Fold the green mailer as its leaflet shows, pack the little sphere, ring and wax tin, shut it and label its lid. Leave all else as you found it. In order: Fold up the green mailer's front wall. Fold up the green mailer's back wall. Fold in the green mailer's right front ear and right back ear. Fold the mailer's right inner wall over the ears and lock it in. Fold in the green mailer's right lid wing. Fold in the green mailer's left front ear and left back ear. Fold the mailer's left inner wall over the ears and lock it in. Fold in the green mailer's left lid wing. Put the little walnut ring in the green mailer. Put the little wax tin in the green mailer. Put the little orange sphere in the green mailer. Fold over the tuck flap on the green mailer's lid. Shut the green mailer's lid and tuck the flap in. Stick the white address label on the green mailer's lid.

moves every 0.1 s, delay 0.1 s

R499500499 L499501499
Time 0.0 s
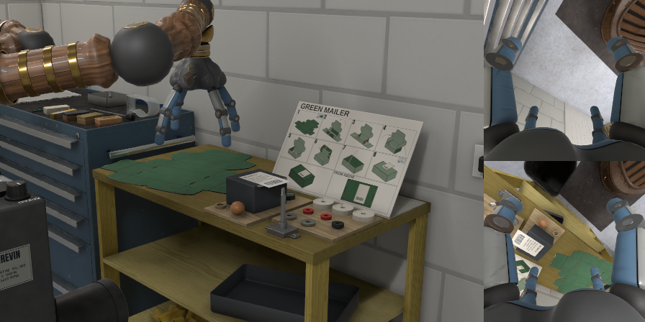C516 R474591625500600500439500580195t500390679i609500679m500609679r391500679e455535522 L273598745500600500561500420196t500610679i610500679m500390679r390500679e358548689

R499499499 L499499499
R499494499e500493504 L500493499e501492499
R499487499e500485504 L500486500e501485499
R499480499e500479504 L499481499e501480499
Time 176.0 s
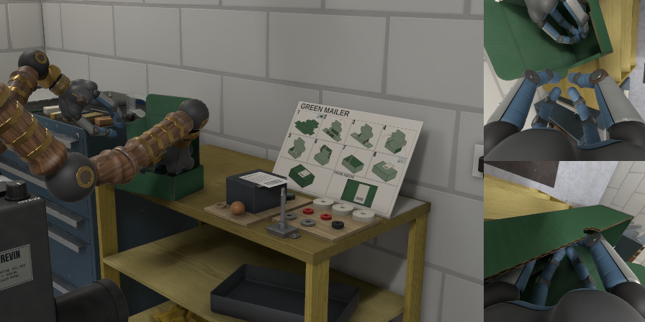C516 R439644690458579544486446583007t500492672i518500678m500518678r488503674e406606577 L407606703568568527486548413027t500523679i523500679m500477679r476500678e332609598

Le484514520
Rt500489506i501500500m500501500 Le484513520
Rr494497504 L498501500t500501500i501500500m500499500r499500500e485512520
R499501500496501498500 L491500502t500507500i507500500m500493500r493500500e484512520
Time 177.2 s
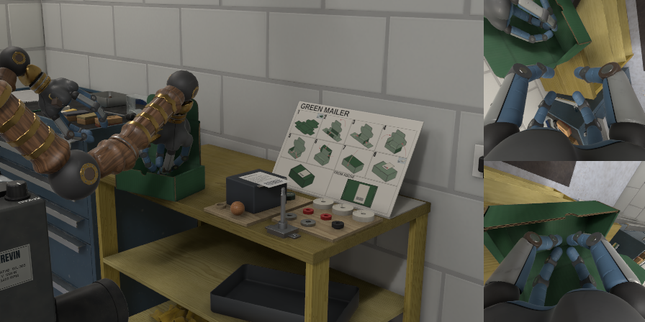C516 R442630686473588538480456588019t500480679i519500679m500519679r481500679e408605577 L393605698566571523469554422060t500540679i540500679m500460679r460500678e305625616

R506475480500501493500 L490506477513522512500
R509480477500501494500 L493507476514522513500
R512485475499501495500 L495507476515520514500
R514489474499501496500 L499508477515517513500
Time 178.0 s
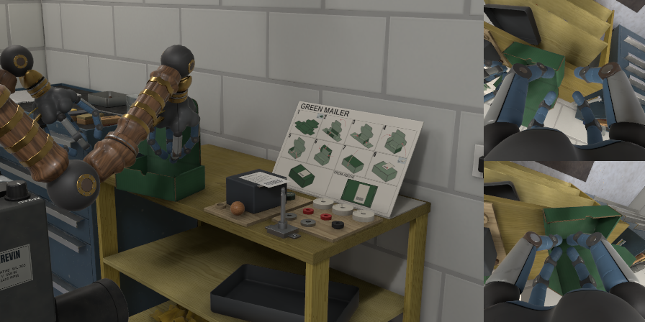C516 R454615666489592538477461589019t500480679i520500679m500520679r481500679e410608568 L391612679548583528420555476060t500540679i540500679m500460679r460500678e295628621

R517496486493505497500 L518532476523500510500
R517497490491507496500e519485501 L521536475522499508500
R516497494490507496500e527480497 L522536476516498505500
R511499496493506497500e523484496 L525532482509499502500
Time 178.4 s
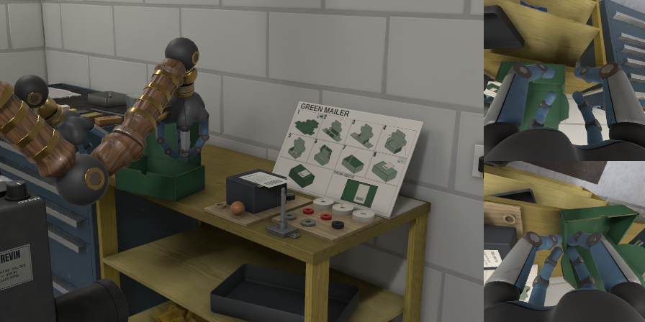C516 R461614660497596528483472594020t500480679i520500679m500520679r481500679e415605567 L399625670537577552413548492060t500540679i540500679m500460679r460500678e287630622

R504500498 L530527488
L537522495e528493476
R498500500 L542519501
L531513501
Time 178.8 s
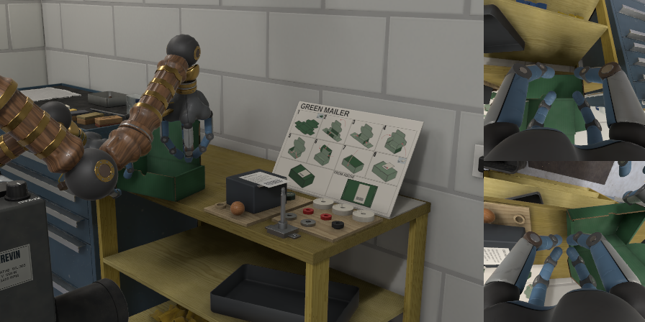C516 R464613659500597524486476596020t500480679i520500679m500520679r481500679e420601566 L414636666536574557412547494060t500540679i540500679m500460679r460500678e293628616

L512505502
R498500500
hold
hold
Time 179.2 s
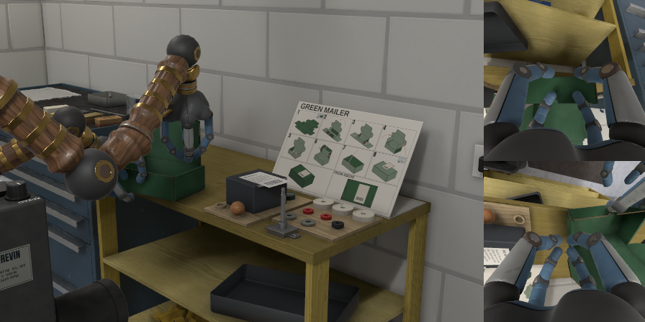C516 R464614659500597524486476596020t500480679i520500679m500520679r481500679e420601565 L420638667536574557412547494060t500540679i540500679m500460679r460500678e299626611

L499501500500500500500
L500501500
L503500501
L506500504
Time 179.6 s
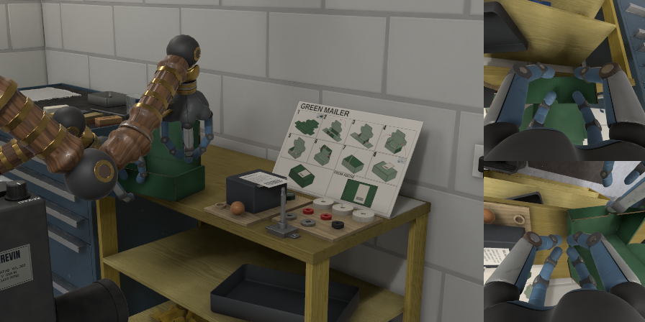C516 R464614659499597524486476596020t500480679i520500679m500520679r481500679e420601565 L420638667536574557412547494060t500540679i540500679m500460679r460500678e299626611

L507500506500501500500
L507501509500502500500
L508500513500503499500
L510500517500504499500
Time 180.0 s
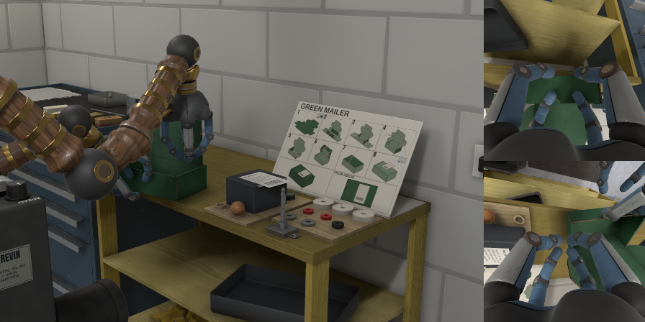C516 R464614659500597524486476596020t500480679i520500679m500520679r481500679e420601565 L424638670537574556412547496060t500540679i540500679m500460679r460500678e303625610

L510500521500505500500
L510501523500506500500
L509500524500507499500
L509500523500507499500
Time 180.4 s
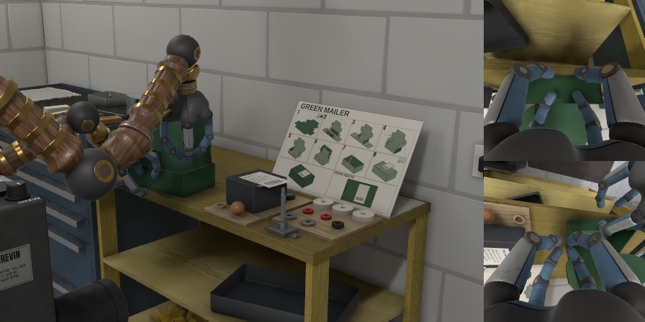C516 R464614659500597524486476596020t500480679i520500679m500520679r481500679e420601565 L430638679541575553412547503060t500540679i540500679m500460679r460500678e307624611

L508500522500506499500e514495501
L506500518500505499500
L504500513500504500500
L501500509501503500500
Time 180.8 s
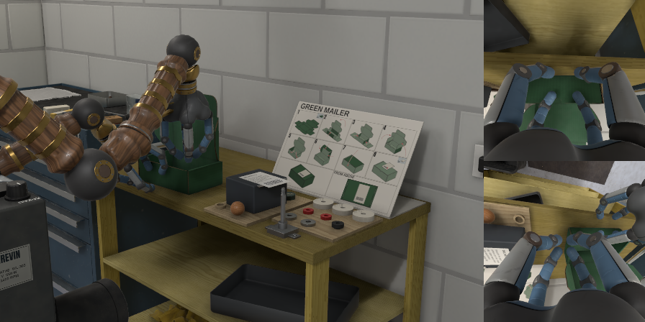C516 R464614659500597524486476596020t500480679i520500679m500520679r481500679e420601565 L433638688546575549412547510060t500540679i540500679m500460679r460500678e311623612

L497499503
L490497499
L479491498
L472485502499500500500
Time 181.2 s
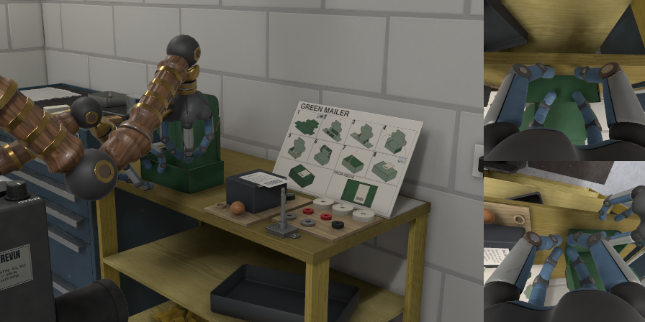C516 R464614659499597524486476596020t500480679i520500679m500520679r481500679e420601565 L431637689547574548413547512060t500540679i540500679m500460679r460500678e311623613

L475482511497500499500
L479479521494500499500
L480476528489500498500
L478472534485500497500e539485503
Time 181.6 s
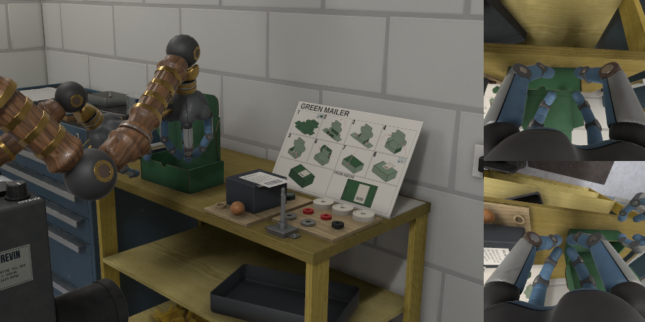C516 R464613659500597524486476596020t500480679i520500679m500520679r481500679e420601565 L421628695548576543413549509060t500540679i540500679m500460679r460500678e307625616

L476467539481500496500
L476465542478500496500
L477466544477500496500
L479468544477501495500
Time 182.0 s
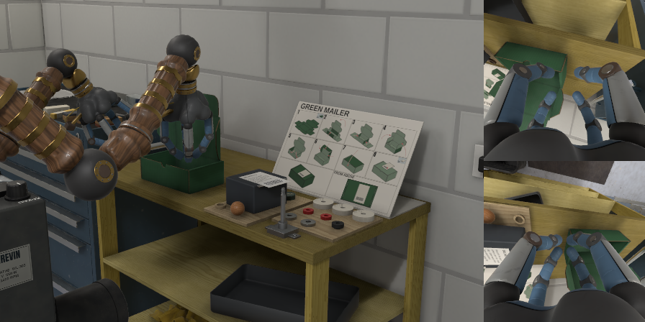C516 R464614659500597524486476596020t500480679i520500679m500520679r481500679e420601565 L412614711553583519416555494060t500540679i540500679m500460679r460500678e326616621

L483474536481501496500
L490486519491500498500e526476523
Le510491506
hold
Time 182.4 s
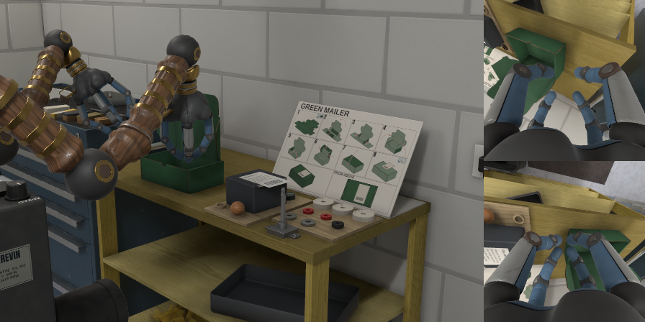C516 R464614659500597524486476596020t500480679i520500679m500520679r481500679e420601565 L406605723557582500419556483060t500540679i540500679m500460679r460500678e345602636

hold
L500501499500500500500
Rt500508500i508500500m500508500r492500500
Rt500523488
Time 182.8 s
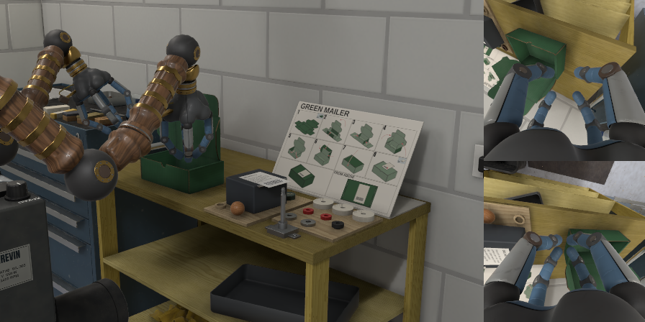C516 R464614659500597524486476596020t500481679i520500679m500520679r480500679e420602565 L406605722557582501419556483060t500540679i540500679m500460679r460500678e345603635

Rt500530477i508500500m500508500r492500500
Rt500529475i508500500m500508499r492500500
Rt500524472m500508499
Rt500519477m500508499
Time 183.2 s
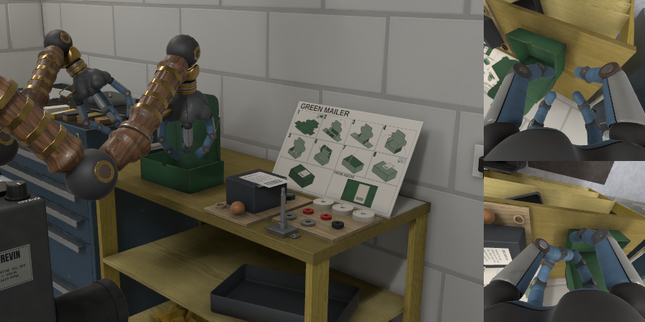C516 R464613659500597524486476596000t500514656i530500678m500529678r471500679e420602565 L406605722557582501419556483060t500540679i540500679m500460679r460500678e345603635

Rt500516473m500510500
Rt500509482m500511501
Rt500504490m500512501
Rt500501494m500511501
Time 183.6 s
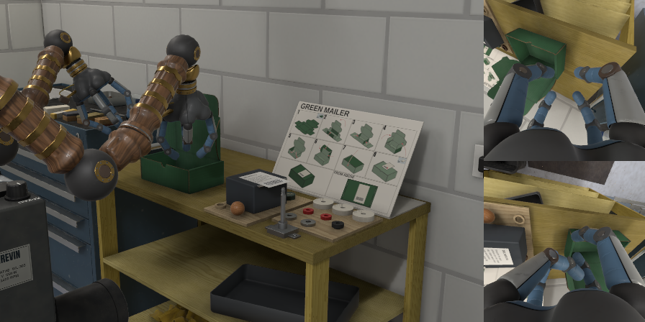C516 R464614659500597524486476596000t500534626i532500678m500541678r468500679e420602565 L407605722557582501419556483060t500540679i540500679m500460679r460500678e345603635

Rt500500495m500507501
hold
hold
hold
Rt500500501
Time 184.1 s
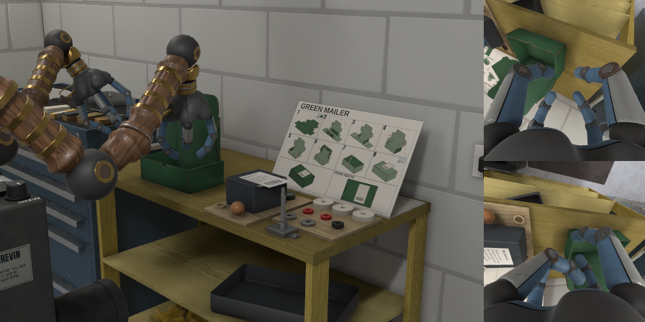C516 R464614659500597524486476596000t500534621i532500678m500549679r468500679e420602565 L407605722557582501419556483060t500540679i540500679m500460679r460500678e345603635

R498500499 L498500499 B501500501
R498500498
R498501497 L498501498 B502499501
R497501497e505496497 L497501497 B503499501
R496500496e506496496 L497500496 B504499502
